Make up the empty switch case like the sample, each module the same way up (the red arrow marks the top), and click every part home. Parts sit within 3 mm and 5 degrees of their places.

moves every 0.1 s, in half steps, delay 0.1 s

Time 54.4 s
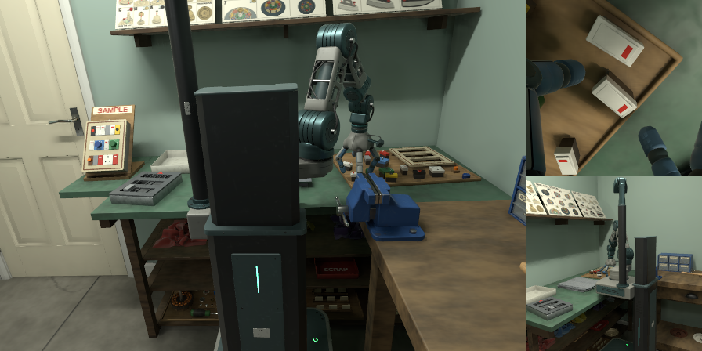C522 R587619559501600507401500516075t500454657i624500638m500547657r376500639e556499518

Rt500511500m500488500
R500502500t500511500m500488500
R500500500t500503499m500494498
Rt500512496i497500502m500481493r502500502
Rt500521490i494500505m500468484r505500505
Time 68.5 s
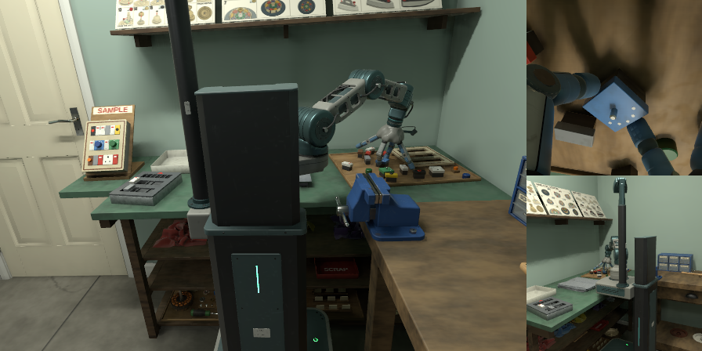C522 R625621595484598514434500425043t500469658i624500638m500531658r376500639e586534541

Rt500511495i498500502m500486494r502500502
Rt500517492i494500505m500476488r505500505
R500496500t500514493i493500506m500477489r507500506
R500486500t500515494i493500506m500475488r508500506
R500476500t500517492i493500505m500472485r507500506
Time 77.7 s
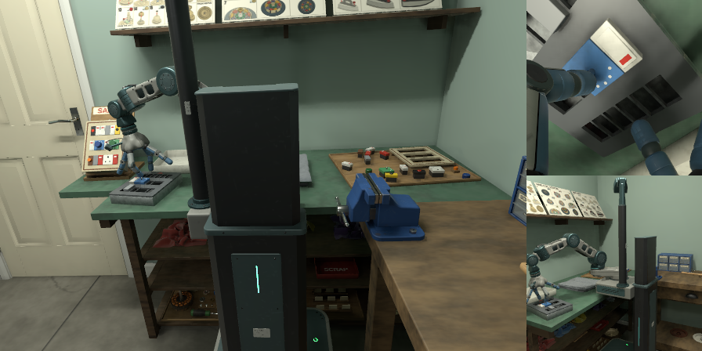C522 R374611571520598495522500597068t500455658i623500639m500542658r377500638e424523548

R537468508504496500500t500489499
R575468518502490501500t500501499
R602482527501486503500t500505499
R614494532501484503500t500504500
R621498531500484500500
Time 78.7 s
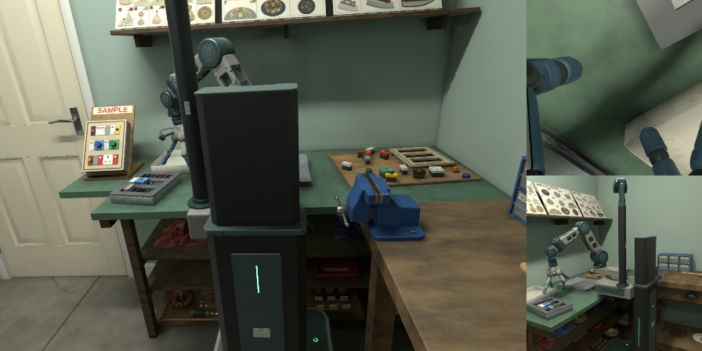C522 R427606583516599502499498600085t500448658i624500638m500552658r376500638e467501550

R622498513497484501500
R624500510497486501500
R624500510499486502500
R623500507499486502500
R623500507500486500500
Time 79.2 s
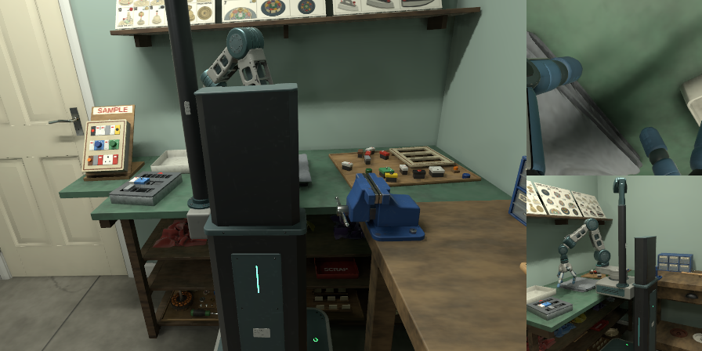C522 R458606586514599503485499599085t500448658i624500638m500552658r376500638e487496547

R623500507500486500500
R624500506499486502500
R624500506499486502500e577498471
R623500507500484500500
R625500508500484500500
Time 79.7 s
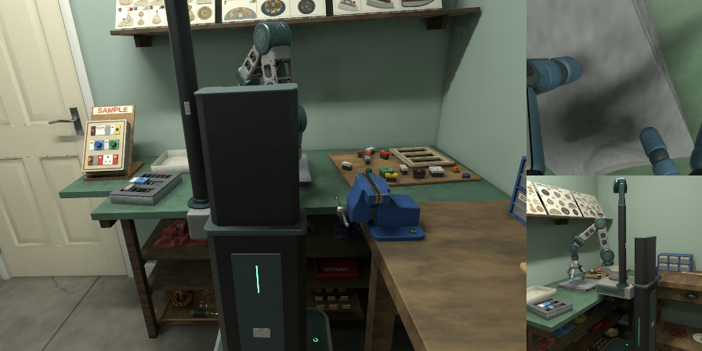C522 R495606589512599505469499595085t500448658i624500638m500552658r376500638e512494538

R622500509499486502500
R623500507497486501500
R625498508498486499500
R624500510500486500500
R623500507499486502500
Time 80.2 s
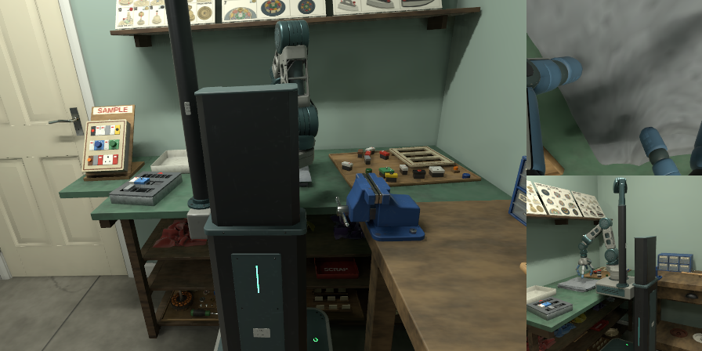C522 R529606591509599505456500590085t500448658i624500638m500552658r376500638e526494533

R624500503499486502500
R623500500500484500500
R624500498500484500500
R625500497500486500500
R624502494500486500500
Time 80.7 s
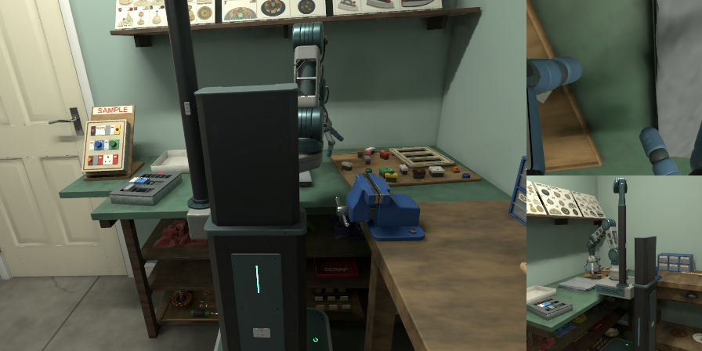C522 R559606591507600505445500583085t500448658i624500638m500552658r376500638e537496534

R618508493500486500500
R604516493500486500500
R567532497
R531544499498496499500
R506534501
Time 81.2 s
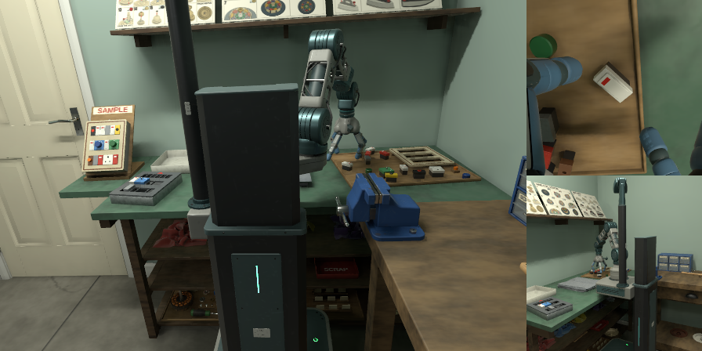C522 R585613590505600504435500576085t500448658i624500638m500552658r376500638e552503539

R499516502501500498500
R498504499
hold
hold
R497518501t500506500m500494500
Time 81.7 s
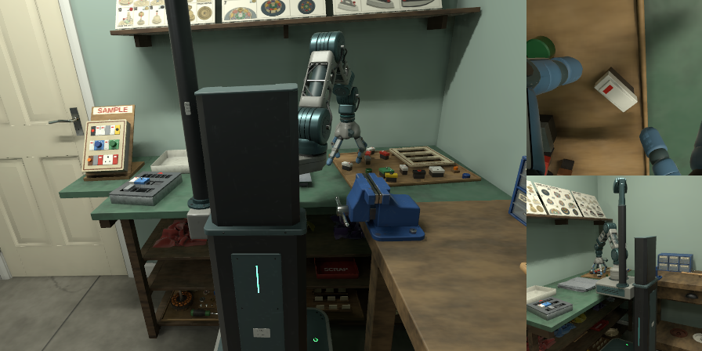C522 R585615590505600504435500576085t500448658i624500638m500552658r376500638e553504540

R497536501t500512500m500487500
R499532502t500512500
R500518500t500513500m500487500
Rt500513500m500487500
R500502500t500504499m500494499
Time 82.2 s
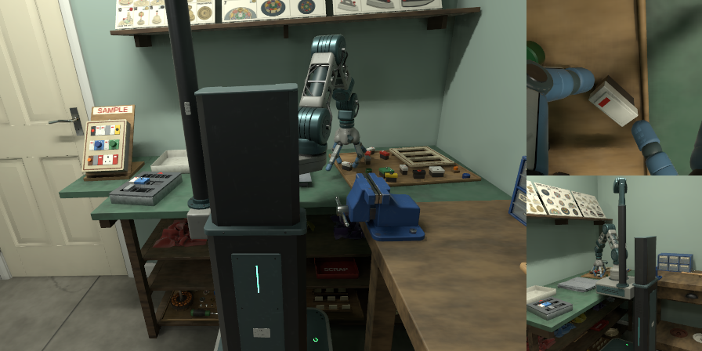C522 R585621590505600504435500576054t500464658i624500638m500537658r376500638e554506543

Rt500512495i498500502m500481493r502500502
Rt500505498i499500500m500493497r501500500
Rt500514495i498500502m500480492r502500502
Rt500523490i495500504m500467482r505500504
R500498500t500527487i493500506m500461477r507500506
R500488500i493500505r507500505e501498487
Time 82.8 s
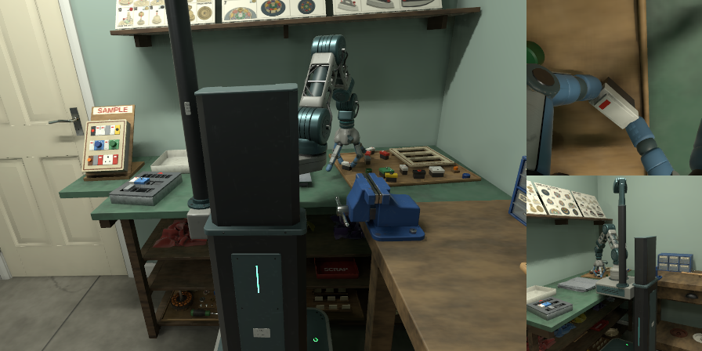C522 R585621590505600504435500576039t500471656i621500641m500529656r379500641e554506543

R500476500t500525487i493500505r507500505
R499460497i493500505r507500505
R495448501500498500500i493500505r507500505
R475434504500490500500i493500505r507500505
R449428505500482500500i493500504r507500504
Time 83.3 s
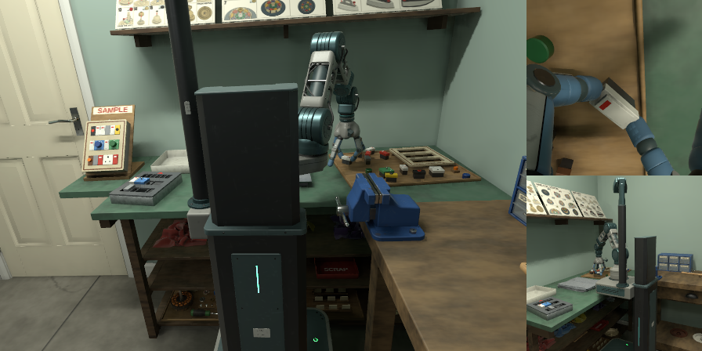C522 R584611590506600505434500575038t500472656i609500650m500529656r391500649e551501536

R415452511500472500500i494500504r506500504
R388482513499466502500
R378498514499464502500i496500502r504500502
R377500512500462500500i500500499r501500500
R378500507500462500500
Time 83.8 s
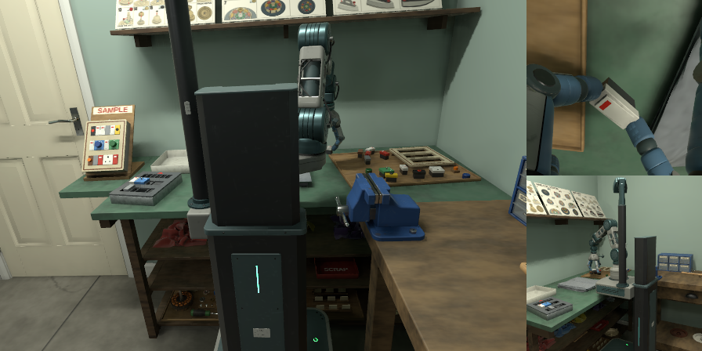C522 R557603593504600507416500554038t500472656i602500654m500529656r398500654e538496532

R377500504497464501500i498500501r502500500
R378500503497464501500i495500503r503500501
R377500500499464502500r504500502
R377500496499464502500
R379500494499462502500
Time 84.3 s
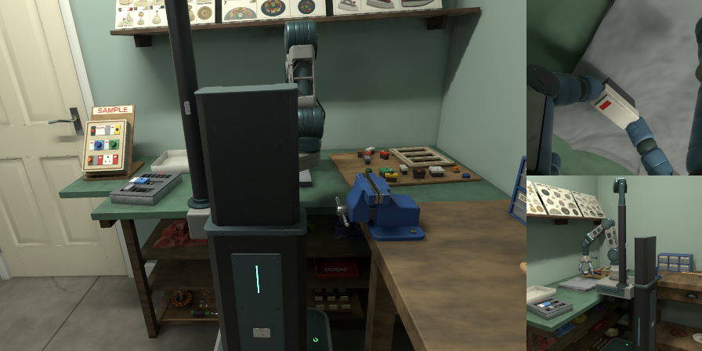C522 R524603593502600507402501522038t500472656i598500656m500529656r401500655e527494532

R378500491499462502500
R377500488500464500500
R378500487500464500500
R379500485499464502500
R379500485499464502500
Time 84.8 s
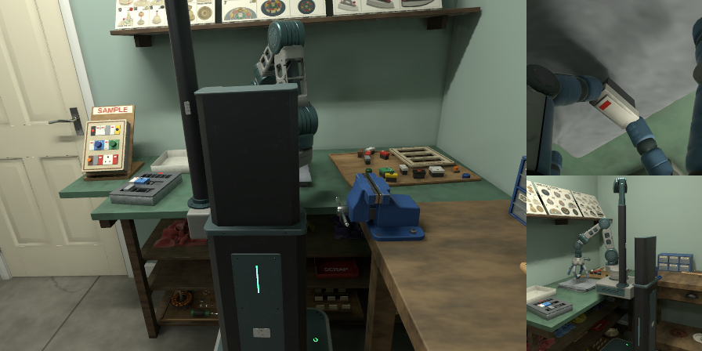C522 R490603590500600507401501487038t500472656i598500656m500529657r402500656e516494536

R379500485499464502500
R378500482499462502500
R379500480502462501500
R381500477502464501500e442512519
R380498476499464502500
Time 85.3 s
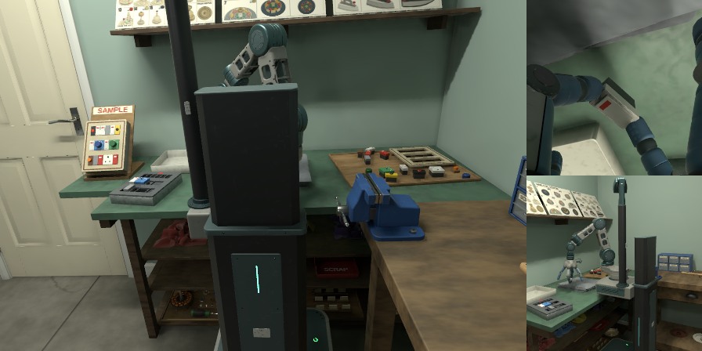C522 R461603586498600506410501457038t500472656i598500656m500529657r402500656e503495541

R382500472499464502500
R380500471500464500500
R381500470500464500500
R385500467501464503500
R385500463501464503500
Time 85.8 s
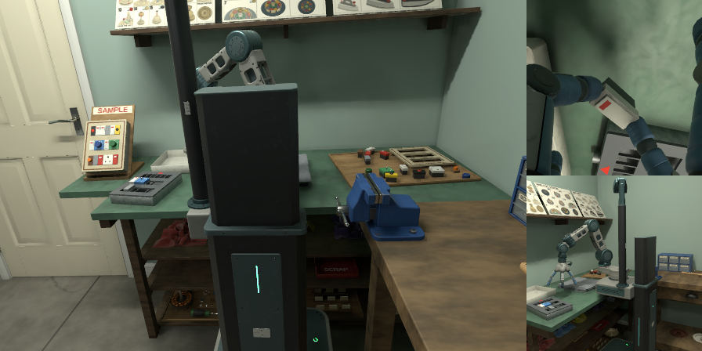C522 R425603577496600505432501426038t500472656i598500656m500529657r402500656e479500546

R385500458499464502500
R387500455500464500500
R387500455502464501500
R391500452501464503500
R401502459499468502500
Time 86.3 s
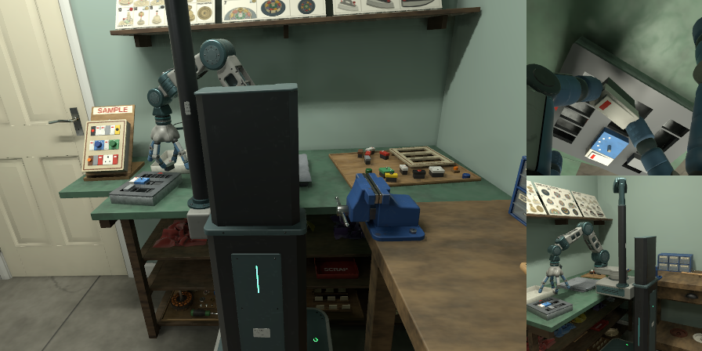C522 R397603567495600503458501409038t500472656i598500656m500529657r402500656e461504545

R429516470499476502500
R460530481501484503500
R485526494501492503500
R498512499
R502504501
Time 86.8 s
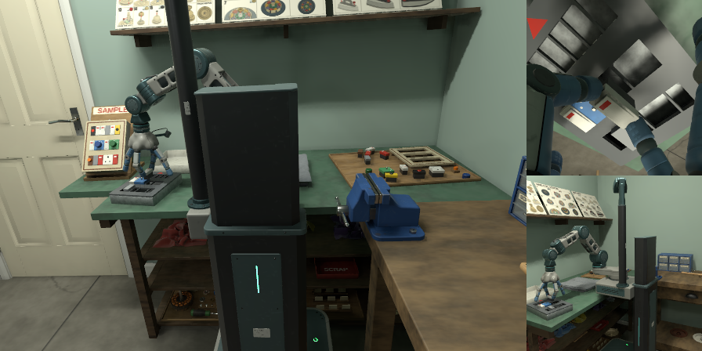C522 R380608559494600501477500403038t500472656i598500656m500529657r402500656e447510544

hold
R500500500
hold
R500502500
R501508503
R501514503
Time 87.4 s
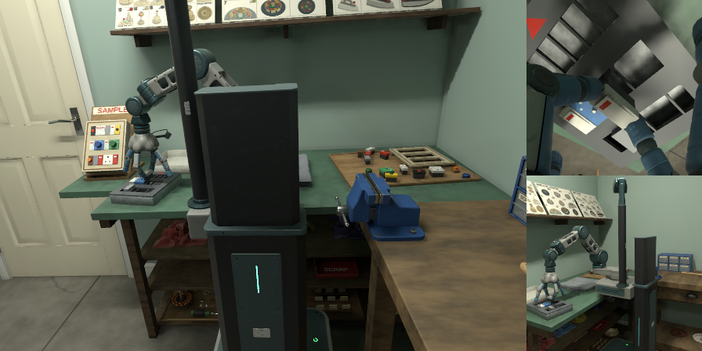C522 R380609560493600501477500403038t500472656i598500656m500529657r402500656e447511544

R501518503t500524488i501500499m500461476
R500516500
R500516500
R500516500i499500500
R500520500e496512502
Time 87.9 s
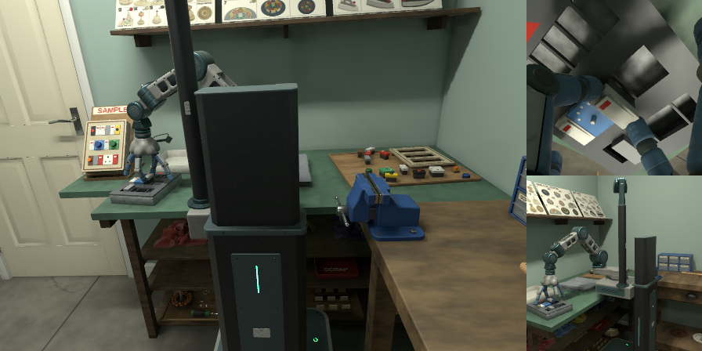C522 R380613560493600501477500403038t500472656i598500655m500529656r402500656e446512545

R502522501e495518504
R502516501
hold
hold
R500502500t500513495m500479491
Rt500501500m500501500
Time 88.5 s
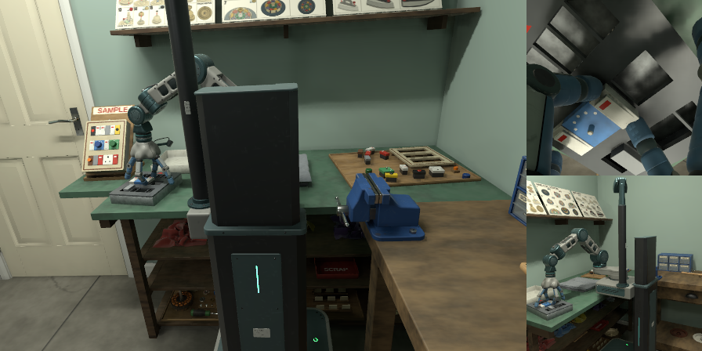C522 R380616560493600501477500403039t500472656i597500656m500529656r402500656e445514545

Rt500498500m500502500
Rt500496500m500504500
hold
hold
Rt500498500m500502500
Rm500502500
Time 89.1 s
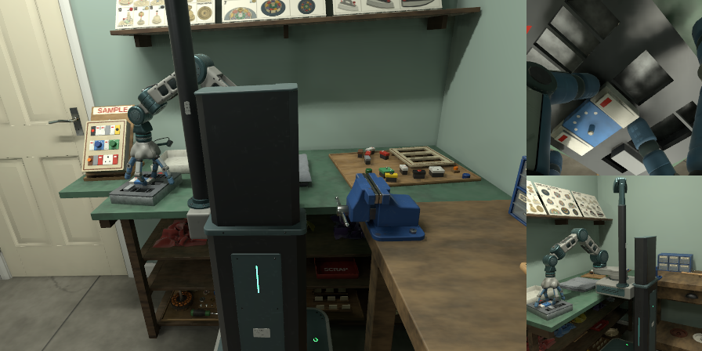C522 R380616560493600501477500403045t500468656i597500656m500532656r402500656e445514545

R502492501
R502472504m500503501
R505468519t500498501i510500495m500502501r490500495
R509482540t500498501i518500490r483500490
R510500543t500498501i518500489r483500490
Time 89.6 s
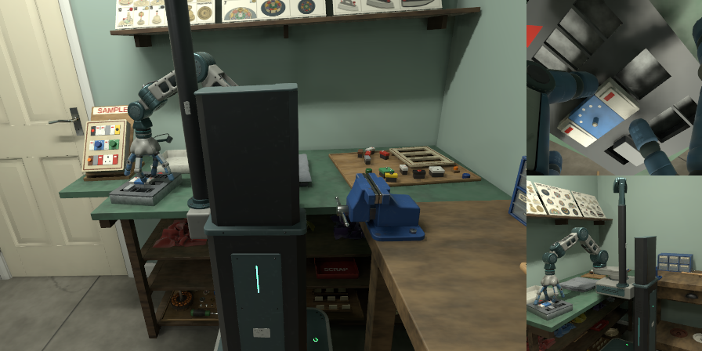C522 R381612561493600502477500403050t500467656i599500655m500535657r400500655e447513545

R506512522t500498501i516500489r486500490
R501516503i511500491m500501500r489500491
R500518500t500499500
R501520503i504500497m500502501r495500496
R501518503m500503502
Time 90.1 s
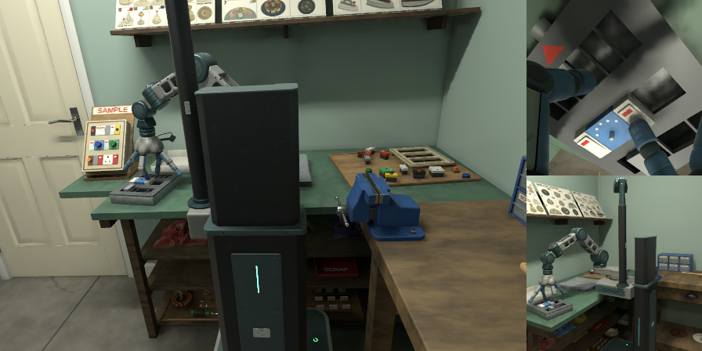C522 R382614567493600501477499403052t500464658i622500640m500534656r379500641e447514548

Rm500504503
Rm500504504
Rm500505504
R501506503t500487500m500521504
R501488503t500484500i501500499m500527503r499500499
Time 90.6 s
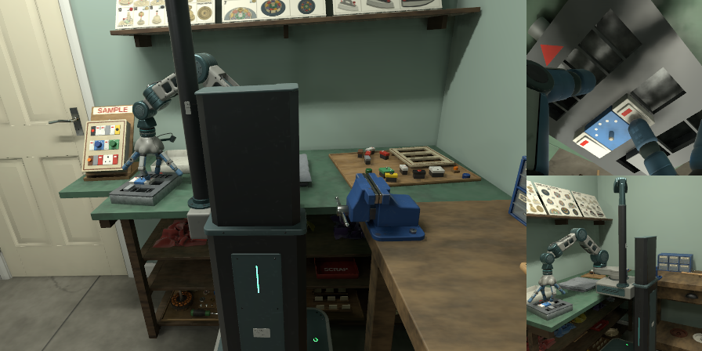C522 R382614567492600500478498403051t500464657i623500639m500534656r377500639e447514549

R516468505504504498500m500529502
R544448512503508499500t500495500m500512499
R579454528502512501500m500498499
R603478537500516500500m500492499
R616496540500518500500
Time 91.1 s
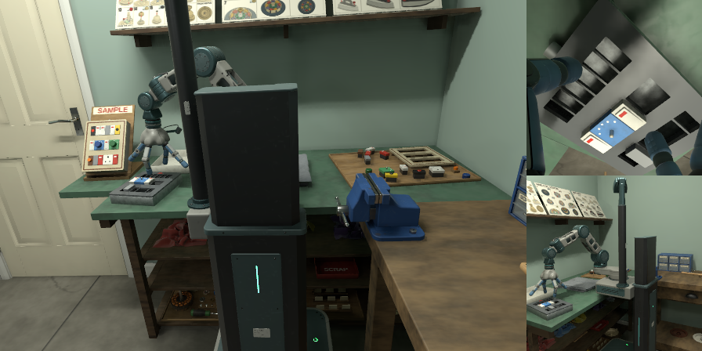C522 R391605570493600502472500404092t500448657i624500638m500559658r376500638e457508548

R621500538500518500500
R622500537500518500500
R622500537500518500500
R622500532500516500500
R624498526500516500500
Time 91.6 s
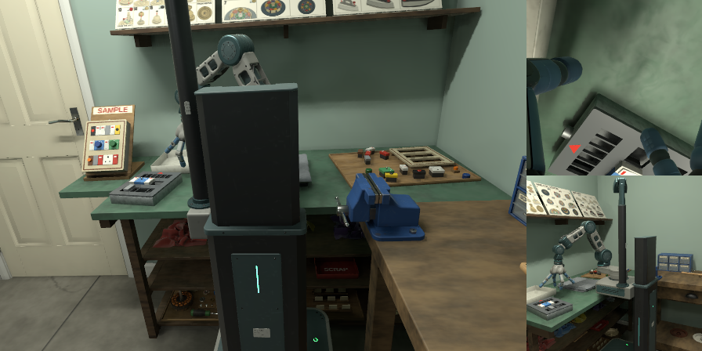C522 R423605581492600504456500410086t500448657i624500638m500553658r376500638e481500548

R624500522500518500500
R625500520500518500500
R627500516501518498500
R626500514501518498500
R626500511500518500500
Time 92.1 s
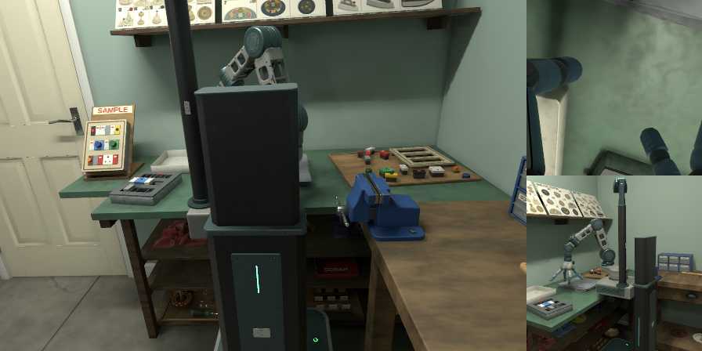C522 R458605587492600505442500418086t500448657i624500638m500553658r376500638e503496543

R628500508500518500500
R627500505500518500500
R625500504500518500500
R626500502501518498500
R627500500501518498500
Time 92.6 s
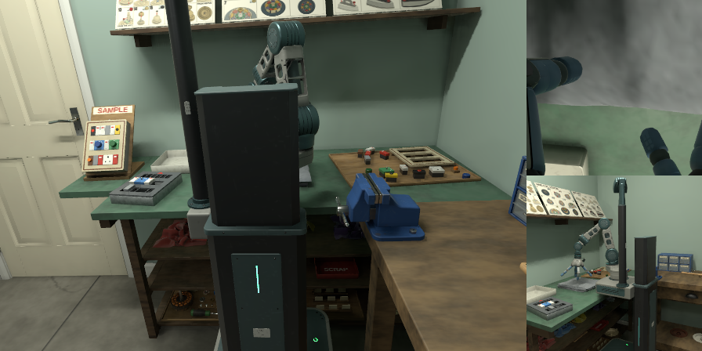C522 R492605589492599507429499429086t500448657i624500638m500553658r376500638e521494534

R627500498500518500500
R627500498500518500500
R626500495501518498500e544506480
R626500490501518498500
R628500487500518500500
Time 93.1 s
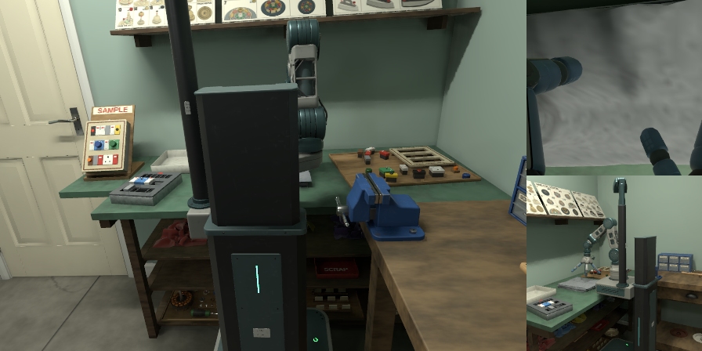C522 R527605589493599509418500442086t500448657i624500638m500553658r376500638e533494527

R625500488502518501500
R624502482503520499500
R624500478501520498500
R625500473501518498500
R624500471501518498500
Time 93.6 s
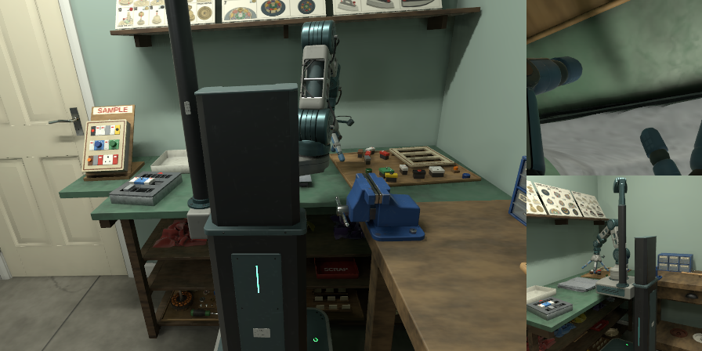C522 R565605584494599511409499459086t500448657i624500638m500553658r376500638e547497524

R621500464501518498500
R620500461503518499500
R619500459503518499500
R620500457501518498500
R613506457500518500500
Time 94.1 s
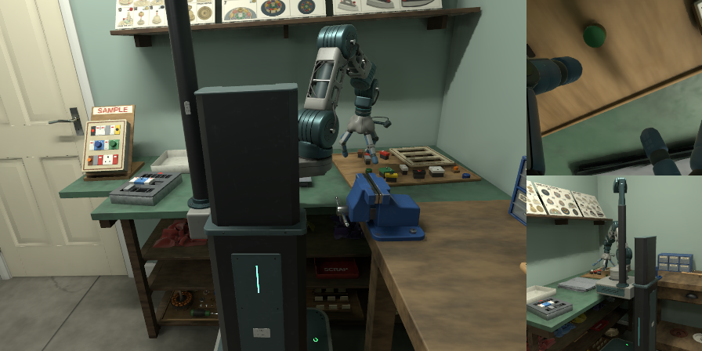C522 R595605575496599513404500473086t500448657i624500638m500553658r376500638e558500521

R607516460501518498500
R584532468501514498500
R544548484501508498500
R514544496501504498500
R500526500
